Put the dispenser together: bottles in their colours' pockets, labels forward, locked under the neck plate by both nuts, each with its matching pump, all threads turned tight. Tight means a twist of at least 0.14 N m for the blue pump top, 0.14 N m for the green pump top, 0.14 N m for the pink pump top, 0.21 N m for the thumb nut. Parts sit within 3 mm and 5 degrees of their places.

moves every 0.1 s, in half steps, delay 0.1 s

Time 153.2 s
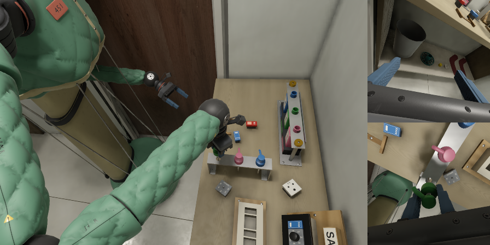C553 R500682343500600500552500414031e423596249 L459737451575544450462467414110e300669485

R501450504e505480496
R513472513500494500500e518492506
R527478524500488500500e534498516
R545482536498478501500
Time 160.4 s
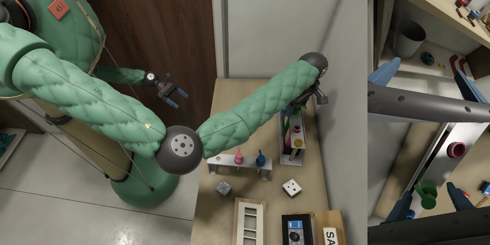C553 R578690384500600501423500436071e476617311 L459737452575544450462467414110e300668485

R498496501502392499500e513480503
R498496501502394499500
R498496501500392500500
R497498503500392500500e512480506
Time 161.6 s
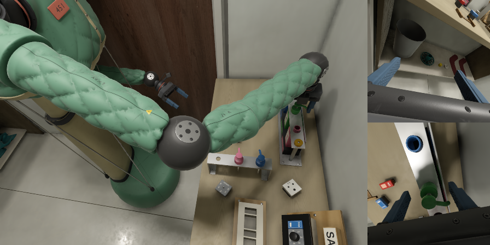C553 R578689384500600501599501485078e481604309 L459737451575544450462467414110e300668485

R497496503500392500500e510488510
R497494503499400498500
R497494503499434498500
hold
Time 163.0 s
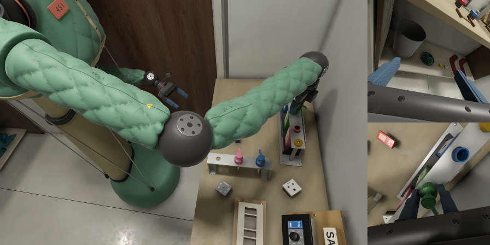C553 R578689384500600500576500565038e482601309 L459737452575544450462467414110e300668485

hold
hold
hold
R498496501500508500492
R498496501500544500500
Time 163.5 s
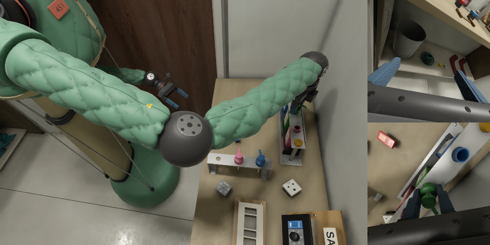C553 R578689384500600500576500565031e482601308 L459737452575544450462467414110e300668485

R498496501500584500500e499512508
R497496503499604498500
R497496503500608500500
R497498503500608500500e500518513
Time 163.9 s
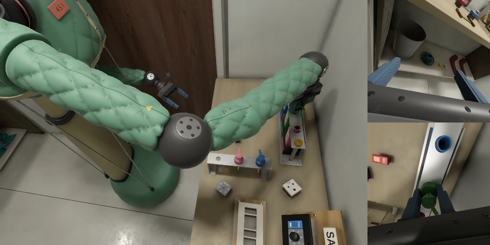C553 R578689384500600500598500521031e481602308 L459737451575544450462467414110e300668485

R497498503500608500500
R497496503500608500500
R497496503500608500500e500518513
R497498503501610502500
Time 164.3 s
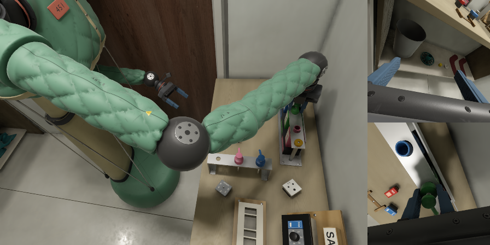C553 R578689384501600500585499447031e480606309 L459737452575544450462467414110e300668485

R500498503501610502500
R498498504500608500500
R497496503500608500500e499520514
R497496503500610500500
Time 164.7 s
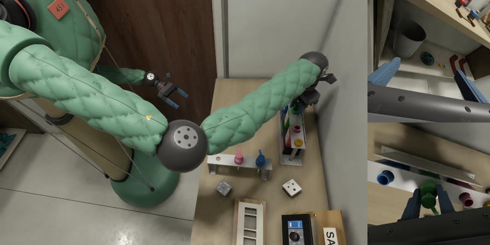C553 R578689384500600500523500403031e479610310 L459737451575544450462467414110e300668485

R498496501502610499500
R497498503500608500500e496522514
R497498503500610500500
R500496503500608500500
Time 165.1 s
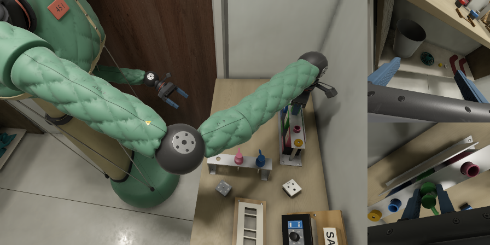C553 R578689384500600500447500415031e477614311 L459737452575544450462467414110e300668485

R498498501502600499500
R497496503502566499500e499514511
R497496503
R500496503500504500500
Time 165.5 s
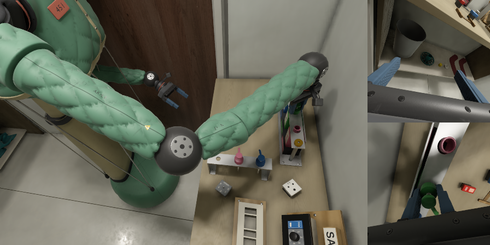C553 R578689384500600500406500465031e475619312 L459737452575544450462467414110e300668485

hold
hold
R497496503499492498540
R497496503499480498540
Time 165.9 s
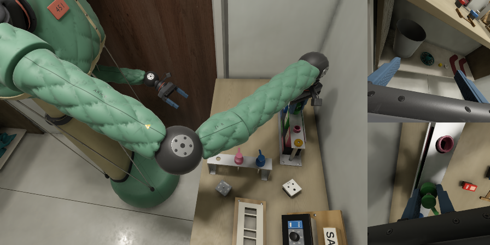C553 R578689384499600500406499467031e476619312 L459737452575544450462467414110e300668485

R497496503500446500540
R498496501500414500540
R498496501500396500540e513476500
R498496501500394500540
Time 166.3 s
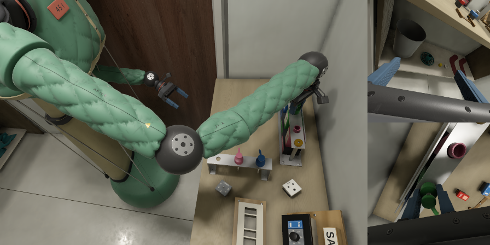C553 R578689384500600500423500436031e476617311 L459737452575544450462467414110e300668485

R498496501500392500540
R498496501500394500532e513478503
R497496503500394500500
R498496501500392500500
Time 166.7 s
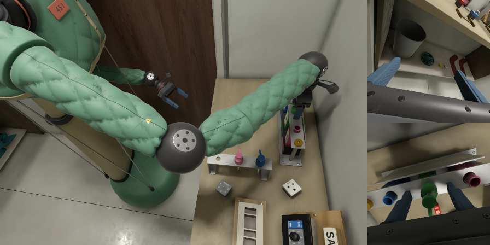C553 R578689384500600500488500401071e478612310 L459737452575544450462467414110e300668485

R498496501500394500500e509484505
R498496501500394500500
R497496503500394500500e513480507
R498496504500396500500
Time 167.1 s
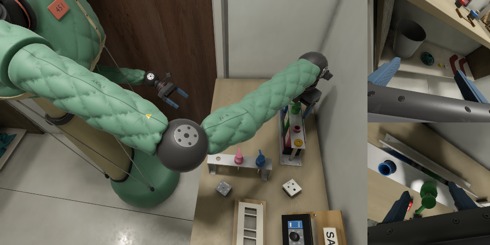C553 R578689384500600500562500421078e480608309 L459737452575544450462467414110e300668485

R500496503500394500500
R497498503500392500500
R497496503500394500500e512484508
R498496501500394500500
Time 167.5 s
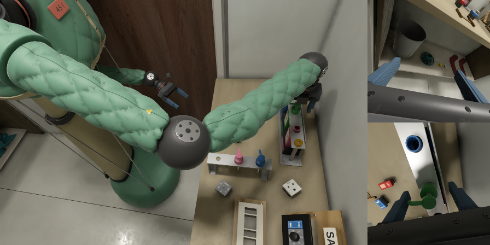C553 R578689384500600500599500486078e481605309 L459737452575544450462467414110e300668485

R498496501500394500500
R497496503500402500500
R498494501500436500500e508492509
R498496501500474500500
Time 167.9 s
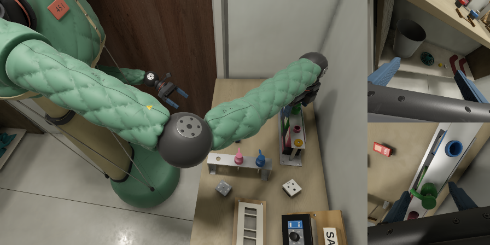C553 R578689384500600500583500556078e482601308 L459737452575544450462467414110e300668485

hold
hold
hold
hold
R497496503499500498460
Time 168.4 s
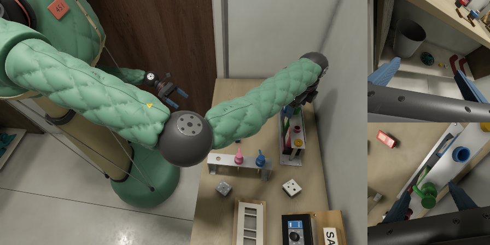C553 R578689384500600500576500565078e482600308 L459737452575544450462467414110e300668485

R497496503499500498460
R500496503500500500460
R498496501500500500460
hold
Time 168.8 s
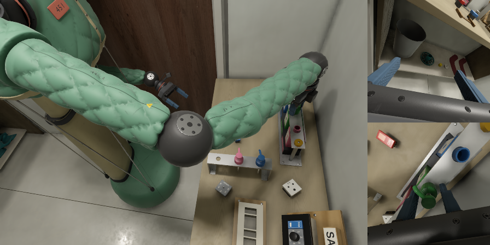C553 R578689384500600500576500565038e482600308 L459737452575544450462467414110e300668485

hold
hold
hold
R500498503500524500500
R500498503500566500490
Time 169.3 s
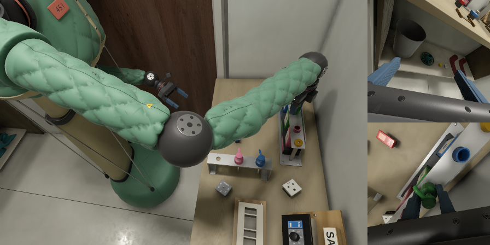C553 R578689384500600500576500565032e482600308 L459737452575544450462467414110e300668485

R497498503500596500500e502514512
R498498501500606500500
R498498501500612500500
R497498503500612500500
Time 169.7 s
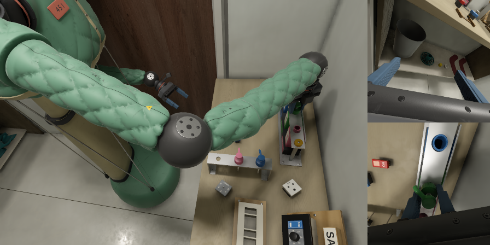C553 R578689384500600500599500513031e482603309 L459737452575544450462467414110e300668485

R497498503500608500500e499518511
R497498503500610500500
R497498503500608500500
R497498503500610500500e499522514
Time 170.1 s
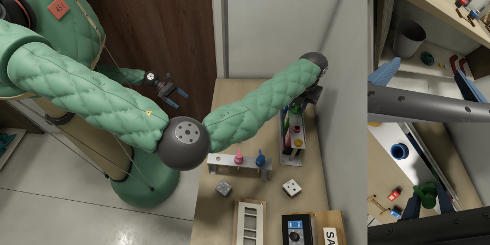C553 R578689384500600500579500439031e480606309 L459737451575544450462467414110e300668485

R497498503500608500500
R498498501500608500500
R497498503500608500500e497522515
R497498503500610500500
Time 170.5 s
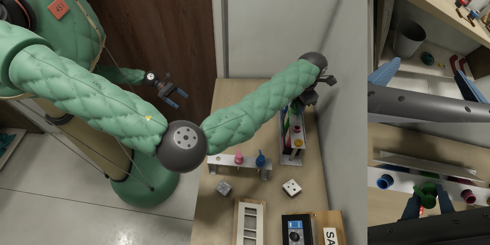C553 R578690384500600500514500401031e478611310 L459737452575544450462467414110e300668485

R497498503500610500500
R497498503500608500500e497524515
R497498503500610500500
R498498501500610500500
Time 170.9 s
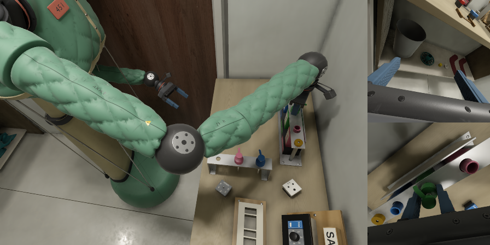C553 R578690384500600499440500420031e477615311 L459737452575544450462467414110e300668485

R498498501502586499500e497520515
R497498503500548500500
hold
R498498504500500500500
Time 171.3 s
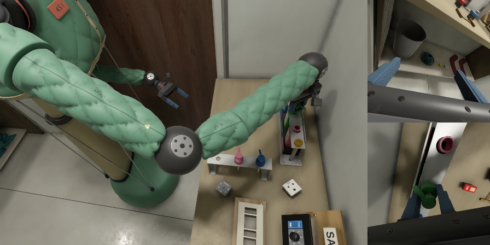C553 R578690384500600500406500467031e475618312 L459737452575544450462467414110e300668485

hold
hold
R497498503500492500540
R497498503500478500540
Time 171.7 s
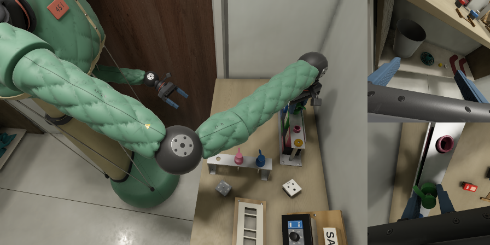C553 R578690384500600500406500467031e476619312 L459737452575544450462467414110e300668485

R498498501500444500540
R498498501500412500540e511480501
R498494501500394500525
R498494501500390500500
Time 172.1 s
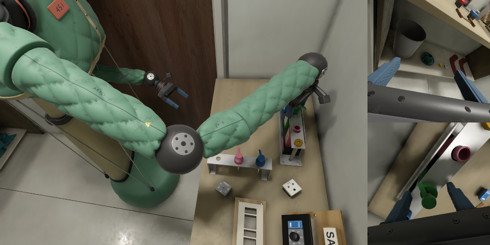C553 R578690384500600500430500428071e476617311 L459737452575544450462467414110e300668485

R497496503501390502500e513478503
R498494501500390500500
R498496501500390500500
R498498501500390500500e512480506
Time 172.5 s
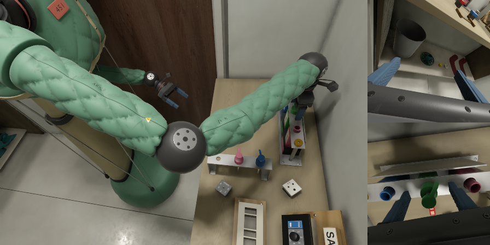C553 R578690384500600500503500400077e478611310 L459737452575544450462467414110e300668485

R498496501500392500500
R498496501500390500500
R498496504500390500500e512484508
R498494504500390500500
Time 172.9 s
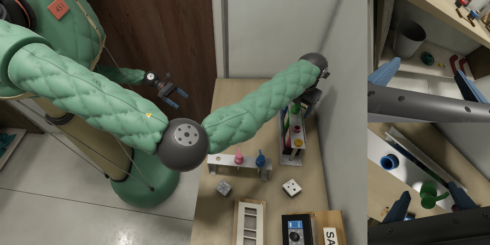C553 R578690384500600500572500431077e480608309 L459737452575544450462467414110e300668485

R497494503500388500500
R497498503500390500500e510486510
R498496501499390498500
R498496501499390498500
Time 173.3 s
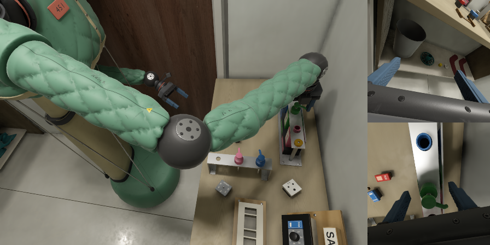C553 R578690384500600500600500504077e481604309 L459737452575544450462467414110e300668485

R497498503500390500500e510488510
R498496501500396500500
R498494501500434500500
hold
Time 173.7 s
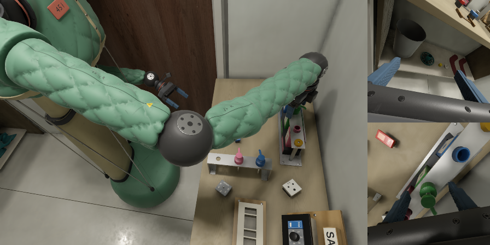C553 R578690384500600500571500570077e482600309 L459737452575544450462467414110e300668485

hold
hold
R500496503500500500460
R500496503500500500460
R497496503500500500460
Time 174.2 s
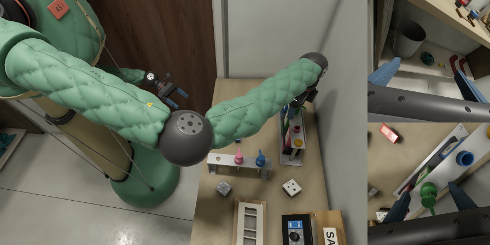C553 R578690384500600500568500574077e482600309 L459737451575544450462467414110e300668485

R497498503500500500460
R497498503500500500476
hold
hold
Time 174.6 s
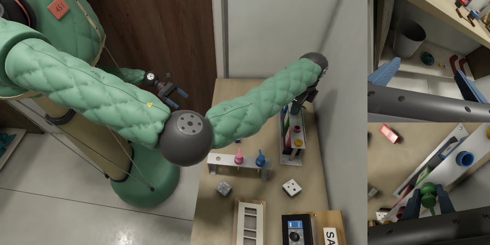C553 R578690384500600500568500574032e482600309 L459737451575544450462467414110e300668485

hold
R498496501500524500500
R498496501500568500490e503510510
R497496503499600498500
R497496503499612498500
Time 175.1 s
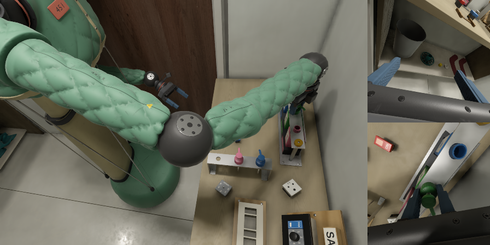C553 R578690384500600500587500550031e482601309 L459737451575544450462467414110e300668485

R498498501500616500500e497520513
R498498501501616502500
R497496503500614500500
R497498503500612500500e500520513
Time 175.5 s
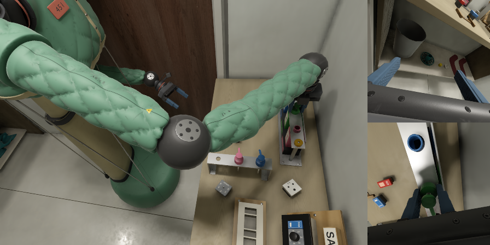C553 R578690384500600500596500471031e481604309 L459737452575544450462467414110e300668485

R498498504500614500500
R498498504500616500500
R497496503500614500500e497522513
R498496501500616500500
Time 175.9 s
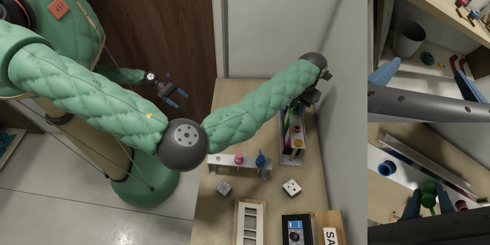C553 R578690384500600499544499410031e479608309 L459737451575544450462467414110e300668485

R498498501500606500500
R497498503500590500500e497518513
R497496503502578499500
R498496501500574500500
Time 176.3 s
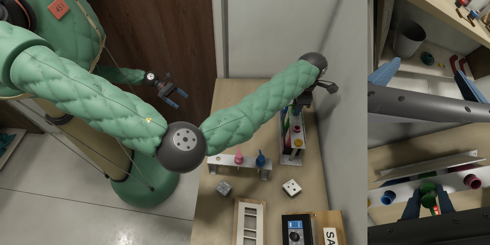C553 R578690384500600500477500403031e478612310 L459737452575544450462467414110e300668485

R500496503500576500500
R498496504500574500500e499514514
R498498504500560500500
R497498503500532500500
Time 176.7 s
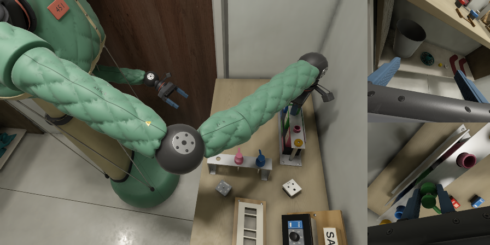C553 R578690384500600500432500427032e477615311 L459737452575544450462467414110e300668485

hold
hold
hold
R498498501500502500515
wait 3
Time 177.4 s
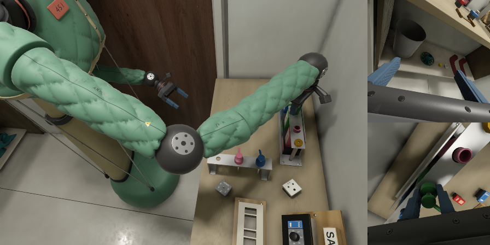C553 R578690384500600500426500433031e477616311 L459737452575544450462467414110e300668485

hold
hold
hold
hold
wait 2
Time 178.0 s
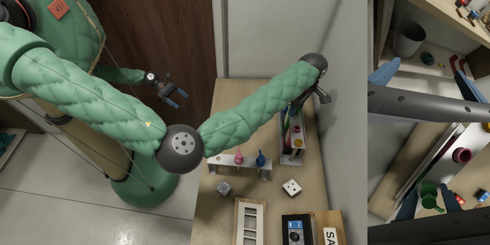C553 R578690384500600500426500433046e477616311 L459737452575544450462467414110e300668485

R497488503
R497478503
R500462503
R498442501
R493434498500492500500
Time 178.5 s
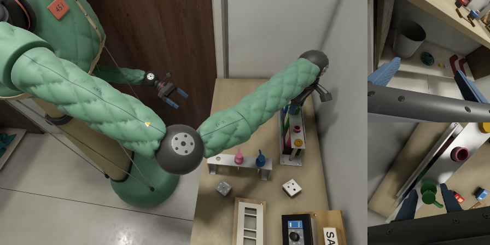C553 R578687384500600500426500433046e477615310 L459737452575544450462467414110e300668485

R484442493500480500500e504472479
R468460482500466500500
R446470469500454500500
R429480454500444500500
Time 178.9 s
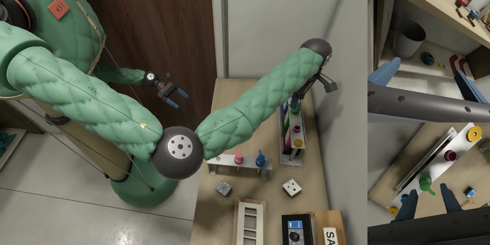C553 R575676382500600500435500424046e476610304 L459737452575544450462467414110e300668485

R418486443500434500500
R412494440500430500500e447482419
R412500440498430501500e445480423
R412504440500430503500e442480426
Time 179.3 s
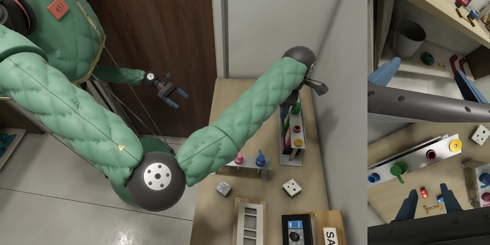C553 R559673371501600500474500403046e466607287 L459737451575544450462467414110e300668485

R414506441500430503500e440482430
R414508439501428502500e435480429
R413510437500428500500
R417510439500432500500
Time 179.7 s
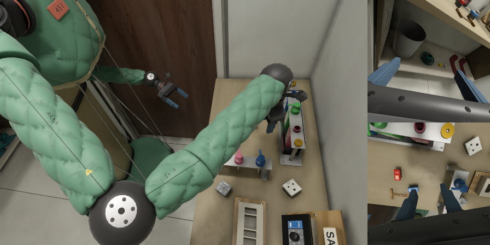C553 R542675358500600500525500403046e452602271 L459737452575544450462467414110e300668485

R420512439498434501500
R427512446498438501500
R441512456500448500500
R456510468501462502500
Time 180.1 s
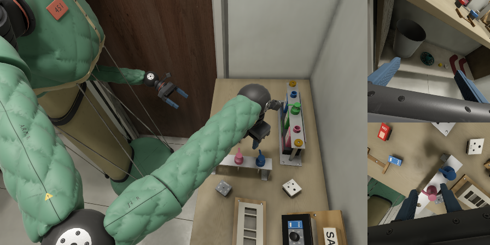C553 R526678345500600500566499425046e438598258 L459737451575544450462467414110e300668485

R471508480500476503500
R484504493498486501500
hold
hold
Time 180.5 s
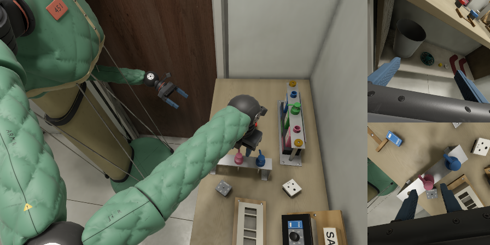C553 R519680340500600500580500440046e432596254 L459737452575544450462467414110e300669485

hold
R497508500
R496520498e501504502
R494538499e504510505
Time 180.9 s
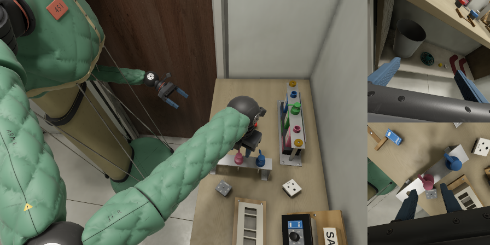C553 R519682339500600500580500440046e432596254 L459737452575544450462467414110e300668485

R496550501
R497554503
R498548501
R500532503
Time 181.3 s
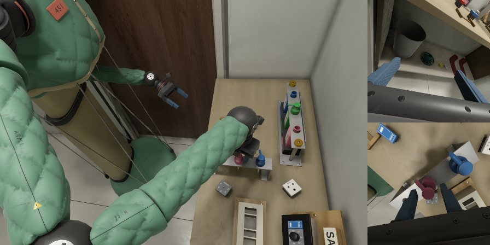C553 R519692339500600500580500440046e433600256 L459737451575544450462467414110e300669485

R497522503
R498508501
hold
hold
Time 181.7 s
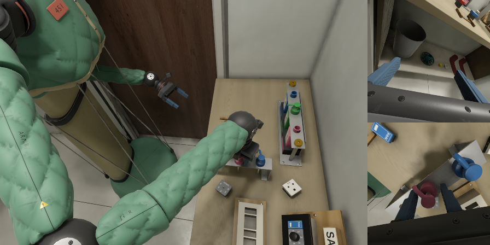C553 R519697339500600500580500440046e433602257 L459737452575544450462467414110e300669485

hold
R498496501500500500479
hold
hold
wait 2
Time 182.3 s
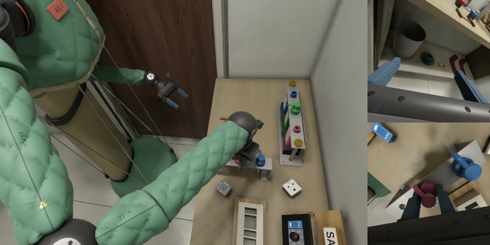C553 R519696339500600500580500440032e433602257 L459737452575544450462467414110e300669485

hold
R498490504
R498478504500500500490
R498456501
R498428501
R498410501e499462486
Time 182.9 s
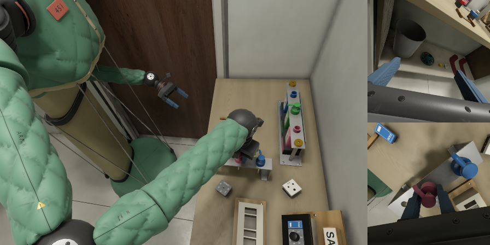C553 R519692339500600500580500440031e432601256 L459737451575544450462467414110e300669485

R497404503e499460486
R498418504e500468490
R500440503
R506462511500496500500
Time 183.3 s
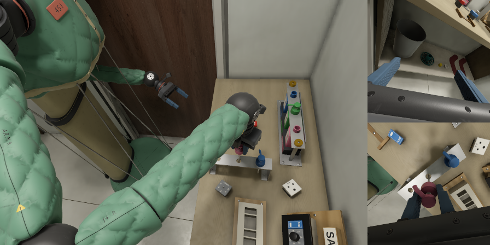C553 R519675339500600500580500440031e432593253 L459737452575544450462467414110e300668485

R518472519500488500500
R538474534500476500500
R559470544500466500500
R579468552499458498500
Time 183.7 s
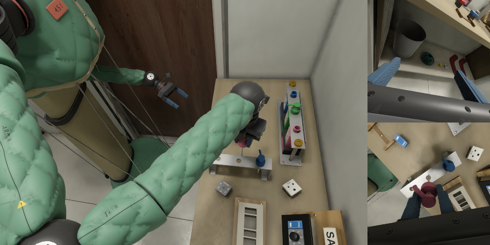C553 R523668342500600500585500448031e436592255 L459737451575544450462467414110e300668485

R591468552499452498500
R599470551499450498500e582492560
R602472546499450498500e583486564
R604474539499450498500e578490568
